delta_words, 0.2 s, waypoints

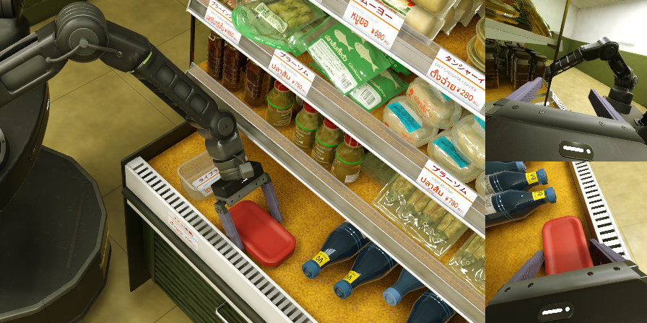R 136 1366 969, 40 82 -42, -73 0 -68, 108. L -88 1057 1392, 8 11 -99, -100 -5 -8, 110. Camera 1392, 6 76 65, 100 -8 0

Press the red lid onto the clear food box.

R right 0 close 16 L right 0 tipaway 0
